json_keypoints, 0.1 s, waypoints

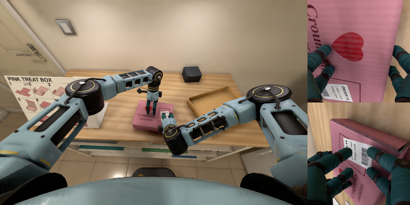R 384 -70 83, 70 3 -71, -71 -3 -70, 21, tips 19 -17 131, 19 20 132, -19 21 132, -19 -17 131. L 487 7 56, -23 4 -97, 96 -16 -24, 87, tips 19 55 130, 19 -49 131, -19 -48 131, -19 56 131. Base. Head 0 54. Camera 122 -2 617, 58 0 -81, 0 -100 0
{"right": {"points": [299.7, -73.1, 168.5, 398.6, -69.2, 97.7, 369.6, -70.3, 68.8], "thumb": [18.7, -17.0, 130.8], "index": [18.6, 20.1, 132.3], "middle": [-18.6, 20.6, 132.4], "ring": [-18.6, -17.0, 131.3]}, "left": {"points": [515.0, 2.6, 172.5, 538.3, -1.5, 43.3, 435.6, 16.0, 68.7], "thumb": [18.5, 54.6, 130.2], "index": [18.6, -48.8, 130.7], "middle": [-18.6, -48.3, 130.5], "ring": [-18.6, 55.5, 130.9]}, "base": [0.0, 0.0, 0.000], "head": [0.001, 0.950]}

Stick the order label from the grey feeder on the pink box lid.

{"right": {"points": [307.4, -71.8, 166.1, 403.8, -69.3, 93.2, 382.7, -69.8, 71.5], "thumb": [18.7, -16.6, 131.0], "index": [18.6, 9.3, 128.9], "middle": [-18.6, 7.2, 128.9], "ring": [-18.6, -17.1, 131.0]}, "left": {"points": [508.8, 2.5, 164.0, 535.2, -2.0, 36.0, 434.9, 15.5, 56.9], "thumb": [18.4, 50.1, 131.0], "index": [18.6, -49.1, 131.3], "middle": [-18.6, -48.7, 131.3], "ring": [-18.6, 49.6, 131.1]}, "base": [-0.3, 0.0, -0.001], "head": [0.011, 0.949]}
